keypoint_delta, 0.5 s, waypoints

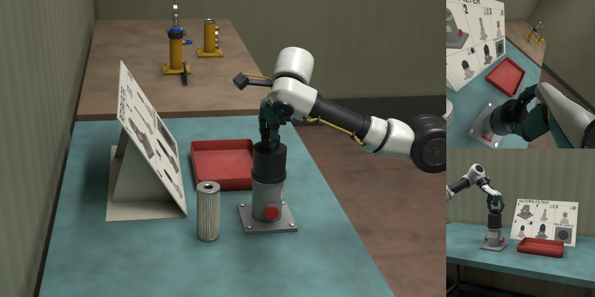R 116 570 1252, 1 100 -1, -14 1 99, 37, tips 16 21 124, 24 73 125, 6 74 125, -10 40 59, -21 40 53. Base. Camera 783, 1 43 90, 100 -2 0

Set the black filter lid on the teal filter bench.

R500498499533499543468499460t502529491i498485496m499485495r499502498l500502498 B500500500
